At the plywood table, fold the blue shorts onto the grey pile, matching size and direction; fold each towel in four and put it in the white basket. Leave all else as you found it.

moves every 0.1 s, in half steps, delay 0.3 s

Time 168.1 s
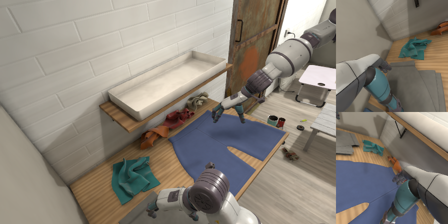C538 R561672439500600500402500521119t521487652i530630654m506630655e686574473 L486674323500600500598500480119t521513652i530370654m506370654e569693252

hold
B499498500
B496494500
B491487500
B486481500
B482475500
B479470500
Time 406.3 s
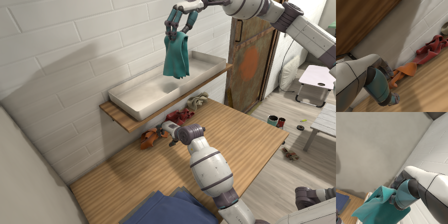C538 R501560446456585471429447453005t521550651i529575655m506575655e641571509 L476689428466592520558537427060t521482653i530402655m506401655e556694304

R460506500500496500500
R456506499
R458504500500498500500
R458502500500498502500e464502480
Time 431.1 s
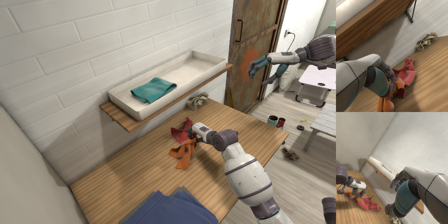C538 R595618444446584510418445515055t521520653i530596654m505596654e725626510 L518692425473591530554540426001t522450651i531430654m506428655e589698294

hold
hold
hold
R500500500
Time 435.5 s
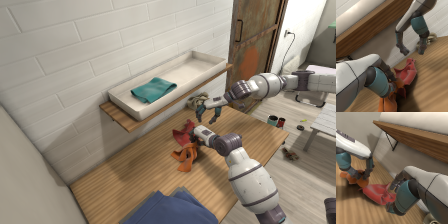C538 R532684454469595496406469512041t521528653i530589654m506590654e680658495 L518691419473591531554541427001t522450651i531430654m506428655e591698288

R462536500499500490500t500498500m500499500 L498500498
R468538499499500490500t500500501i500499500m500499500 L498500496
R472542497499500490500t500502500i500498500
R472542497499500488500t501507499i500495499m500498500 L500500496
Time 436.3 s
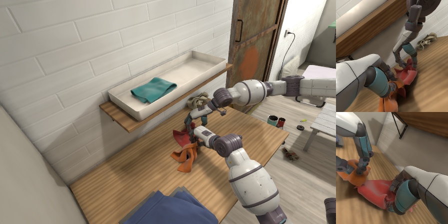C538 R517700454483598493402484511035t522531653i530585654m506587654e662660486 L518691418473591531554541427001t522450651i531430654m506428655e591698287

hold
hold
hold
hold
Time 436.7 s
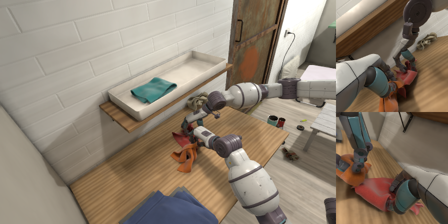C538 R513706454489599492401489511033t521532653i530585654m506586654e657661482 L517691417473591531554541427001t522450651i531430654m506428655e591697287

R500502500
R500502500
R500502500
Rm500499501
R500504500
hold
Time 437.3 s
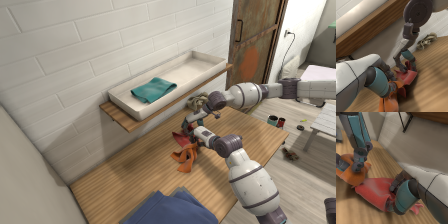C538 R513706454488599492401489511035t522530653i530585654m506586654e657661482 L517691417473591531554541427001t522450651i531430654m506428655e591697286

hold
hold
hold
R500504500m500500499
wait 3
L501488494
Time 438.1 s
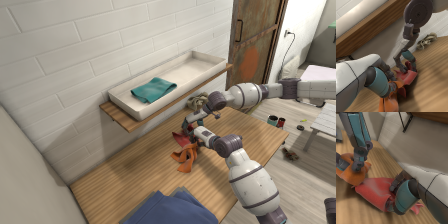C538 R513706454488599492401489511035t522530653i530585654m506585655e657661482 L517691417473591531554541427001t522450651i531430654m506428655e591697286

L499476490
R500502498 L499468486500500502500
L499468486
L499468486
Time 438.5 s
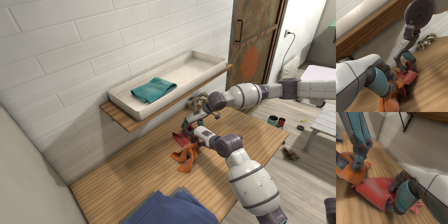C538 R513706454488599492401489511035t522530653i530585654m506586654e657661482 L517689417473591531554541427001t522450651i531430654m506428655e591697286

R498504500 L499468486502500500500
Rm500500501 L499470486
R500502500 L500470484
L500468484
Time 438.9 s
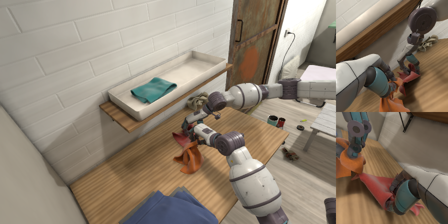C538 R513706453488599492401489511035t522530653i530586654m506586654e657661482 L517683414472591531554541427001t522450651i531430654m506428655e589695285

R500502502 L500468484500500502500
R500504502 L499468486
Rm500502500 L499468486502500500500
L501468486502500500500
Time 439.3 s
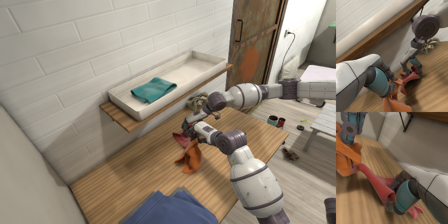C538 R513707453488599492401489511034t522530653i530586654m506585654e657661482 L517676411472591532554542427000t522450651i531430654m506428655e587693283

L500468484
Rm500502501 L500466484
L499468486
L501480492
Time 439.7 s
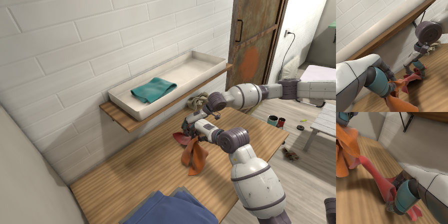C538 R513707453488599492401489511035t522530653i530586654m506585654e657662482 L517670408471590532554543427000t522450651i531430654m506428655e586691281

Rt499500500i500500501
hold
Rm500499500
R500500500i500500499
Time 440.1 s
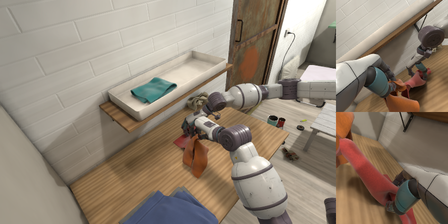C538 R513707453488599492401489511036t522530653i530586654m506587655e657662482 L517665406471590533553543427000t522450651i531430654m506428655e584689280

R500502500
hold
R500502500 L498502498
R500502500 L498502498502500502500
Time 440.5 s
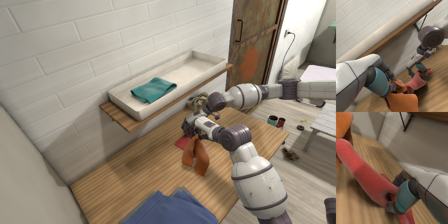C538 R513707453488599492401489511035t521530653i530586655m506586655e657662482 L517665406471590532554543427000t522450651i531430654m506428655e584689280

hold
R500502500
R500504500
Rt500501500
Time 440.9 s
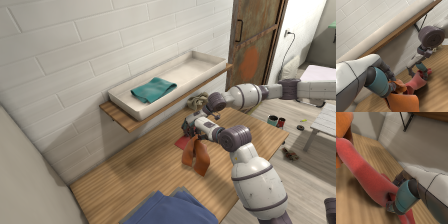C538 R513708453488599492401489511035t521530653i530586654m506586655e657662482 L517665405471590533553544428000t522450651i531430654m506428655e584689280

hold
hold
R498504500t501500500
hold
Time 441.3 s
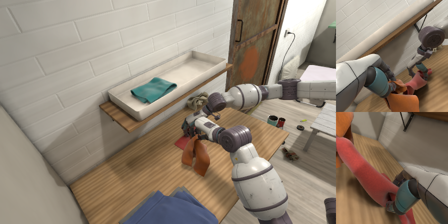C538 R513708453488599492401489511035t521530653i530586654m506586655e657662482 L517665405471590533553544428000t522450651i531430654m506428655e584689279

hold
hold
hold
Rt500500501
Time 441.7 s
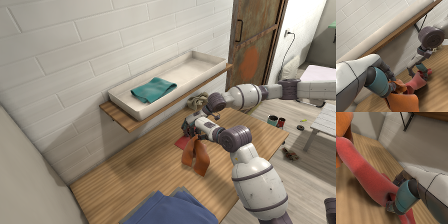C538 R513708453488599492401489511035t521530653i530586654m506586655e657662482 L517665405471590533553544428000t522450651i531430654m506428655e584689279

hold
hold
hold
hold
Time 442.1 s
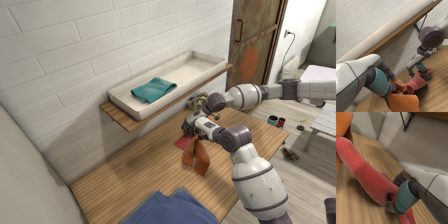C538 R513708453488599492401489511035t521530653i530586654m506586655e657662482 L517665405471590533553544428000t522450651i531430654m506428655e584689279

hold
Rt500500499
hold
R500508500
hold
R498508500
R498510500m500500499
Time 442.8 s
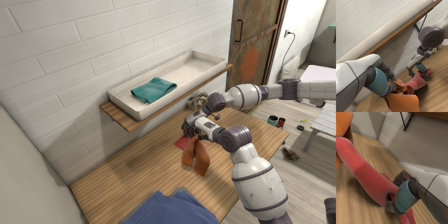C538 R513708453488599492401489511035t521530653i530586654m506586655e657662482 L517665405471590533553544428000t522450651i531430654m506428655e584689279

hold
hold
Rm500499500
Rt501505500i500497500m500498500
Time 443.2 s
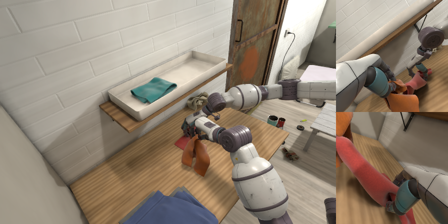C538 R513708453488599492401489511035t521530653i530586654m506586654e656662482 L517665405470590533553544428000t522450651i531430654m506428655e585689279

R498512500t501509498i500495499m500497499
Rt501510498i500494499m500497499
R500510500t500505499i500497499
R500506500t500500501i500500501m500499501
R500506500t499497502i500502501
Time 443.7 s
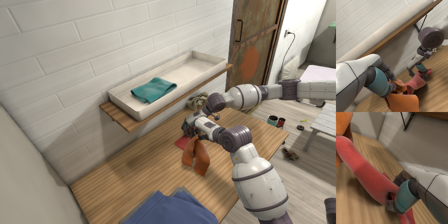C538 R513708453489599492401490511027t522535652i530582654m506584654e656662481 L517665405470590533553544428000t522450651i531430654m506428655e585689279

hold
Rm500499500
Ri500499500m500498500
Ri500499500
R500510500 L500496498
L500492496
L499490494
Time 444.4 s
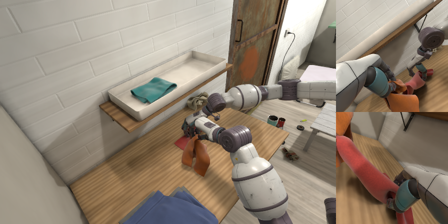C538 R513708453488599492401489511023t522538652i530582654m506581654e657662481 L517665405471590533553544428000t522450651i531430654m506428655e584689279

Rt499497501 L499492492
R500512500 L499492492
L499490494
L499490494
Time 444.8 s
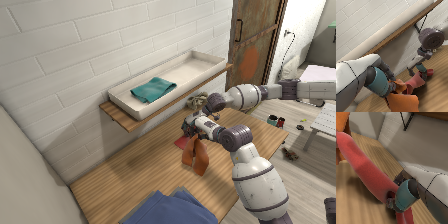C538 R513708453488599492401489511022t522538652i530581654m506581654e656662481 L517664404470590533553544428000t522450651i531430654m506428655e584689279

L499490494
L499492494502502500500
L499492494
L499492492
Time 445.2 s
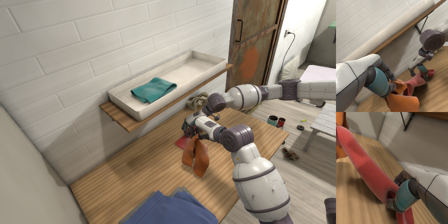C538 R513708453488599492401489511022t522538653i530581654m506581654e656662481 L517662403470590533553544428000t522450651i531430654m506428655e584688278

L499490492
L499490492
L499492492
L499492492
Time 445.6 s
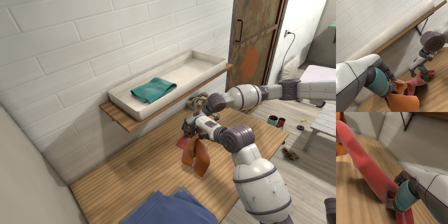C538 R513708453488599492401489511022t522538653i530581654m506581654e656662481 L517660401471589534552545428000t522450651i531430654m506428655e583687277

L499490492
L499490494502500500500
L499490494
L499490492
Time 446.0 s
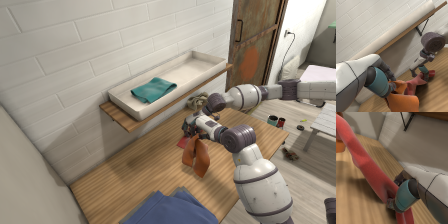C538 R513708453488599492401489511022t522538653i530581654m506580654e656662481 L517658400471589534552545428000t522450651i531430654m506428655e583687276

L499488492
L499488492
L499488492
L499488490
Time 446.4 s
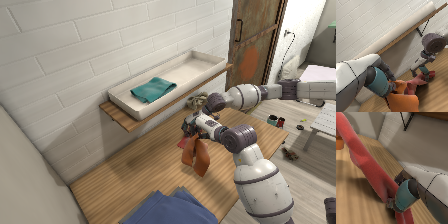C538 R512708453488599492401489511022t522538653i530581654m506580654e656662481 L517656398470589535552546428000t522450651i531430654m506428655e583686275

L500504502
hold
hold
hold
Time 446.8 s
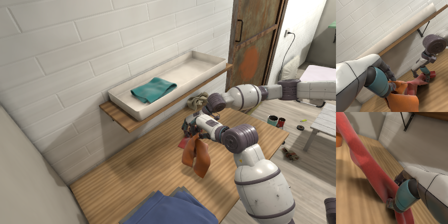C538 R512708453488599492401489511022t523538653i530581654m506580654e656662481 L517655397470589535552546428000t522449651i531430654m506428655e582685274

hold
L498498500
hold
hold
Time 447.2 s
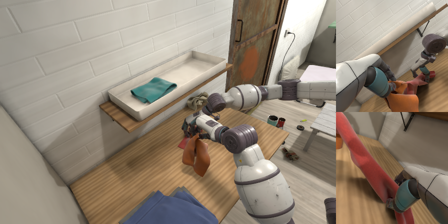C538 R512708453488599492401489511022t523538653i530581654m506580654e656662481 L517656398470589535552546428000t522449651i531430654m506428655e583686274

hold
hold
hold
hold
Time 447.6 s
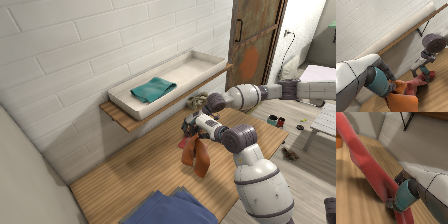C538 R512708453488599492401489511022t523538653i530581654m506580654e656662481 L517656398470589535552546428000t522449651i531430654m506428655e583686274

hold
R502516502t498496500i500501500m500501500
R500520502t498495500m500502500
R500520502t498494501i500502501m500503501
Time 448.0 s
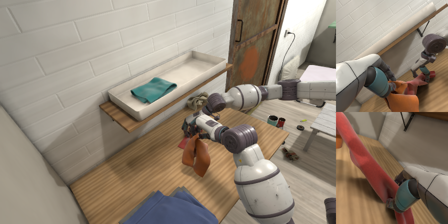C538 R512708453488599492401489511022t523538653i530581654m506580654e656662481 L517656398470589535552546428000t522449651i531430654m506428655e583686274

R500520502
R500522502t498493501i500502500m500501500
Rt497492502
R502524502t497492502
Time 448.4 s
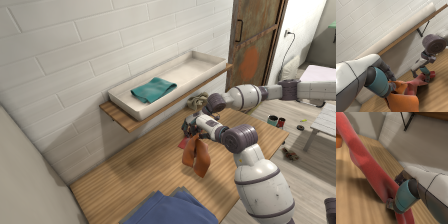C538 R512709453488599492401489511024t523538652i530582655m506583655e656663481 L517656398470589535552546428000t522449651i531430654m506428655e583686274

Rt497491502
Rt497490502
R502526502t496489502
Rt496488502
hold
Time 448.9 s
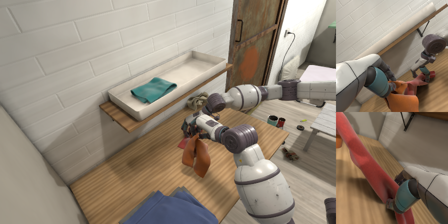C538 R512709453488599492401489511026t523537652i530584654m506583654e656663481 L517656398470589535552546428000t522449651i531430654m506428655e583686274

Rt496487502
Rt496486502
R502526502t495485502
L498498498
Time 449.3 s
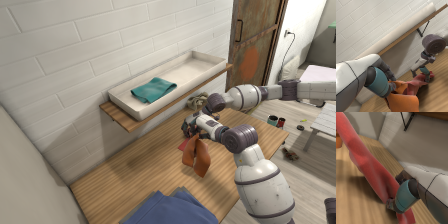C538 R512709453488599492401489511026t522537652i530584654m506583654e656663481 L517656398470589535552546428000t522449651i531430654m506428655e583686274

Rt495484503 L498496496
Rt495484503 L499492494
R504524502502500500500t496487502 L499490492
L499492492
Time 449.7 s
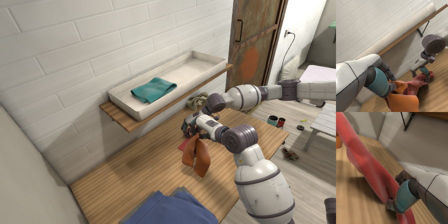C538 R512708453488599492401489511027t522536652i530584654m506583654e656663481 L517655397470589535552546428000t522449651i531430654m506428655e583686274

L499492490
L499492490
L497490490502500500500
L497490490
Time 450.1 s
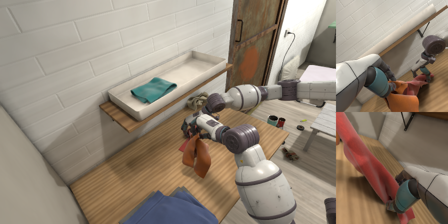C538 R512709453489599492401490511030t521532654i530584654m506583654e656662481 L517654396470589535552546428000t522449651i531430654m506428655e582685273

L499492490
L499496494
R502526504 L498496496
Rt497487500 L499494494
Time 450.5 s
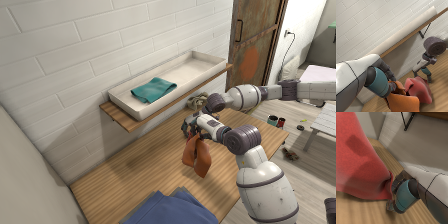C538 R512709452489599492401490511030t521532654i530584654m506583654e656662481 L517651394470588536552547429000t522449651i531430654m506428655e582685272

Rt497488500 L499494494
L499494494
L499494494
L499494494
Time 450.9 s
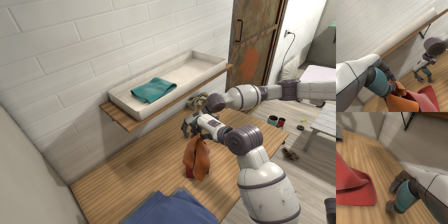C538 R512709453489599492401490511031t521532653i530584654m506583654e655662481 L518650392470588536552547429000t522449651i531430654m506428655e582684270

R504526502t497490501 L497494494
Rt497490502 L497494494
L497494494
Rt497490502 L499494494500498502500
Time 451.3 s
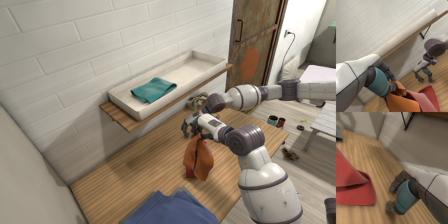C538 R512709453489599492401490511032t521531653i530584654m506583654e655663481 L518648390470588536552547429000t522449651i531430654m506428655e582683269

L499494492
L499496494500500500500
Rt497490502 L497494494
L497494494
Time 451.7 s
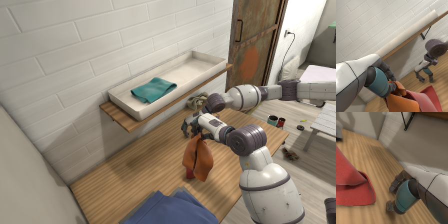C538 R512709453489599492401490511031t521532653i530584654m506583654e656663481 L518646388469588536552547429000t522449651i531430654m506428655e582682268

hold
L498500500
hold
Rt498490501
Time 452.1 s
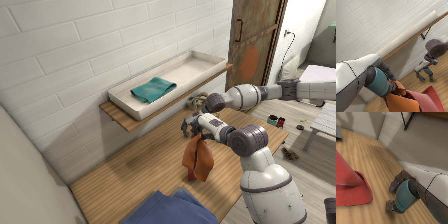C538 R512709453489599492401490511031t521532654i530584654m506583654e655662481 L518645387469588536552547429000t522449651i531430654m506428655e581682267

hold
hold
L496504504
Rt498491501 L494506503
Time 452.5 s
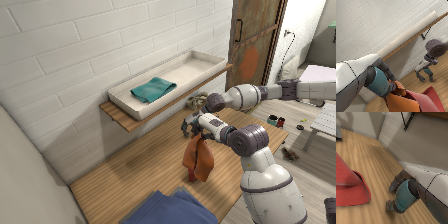C538 R512709453489599492401490511030t521532654i530584654m506583654e655662481 L518645386469588536552547429000t522449651i531430654m506428655e581682267

hold
L496504504
hold
hold
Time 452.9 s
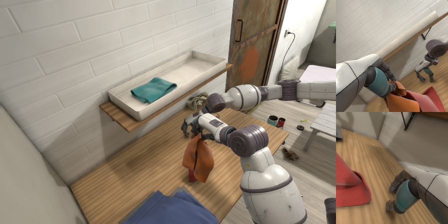C538 R512709453489599492401490511031t521532653i530584654m506583654e655662481 L518645387469588536552547429000t522449651i531430654m506428655e581682267

hold
hold
hold
hold
hold
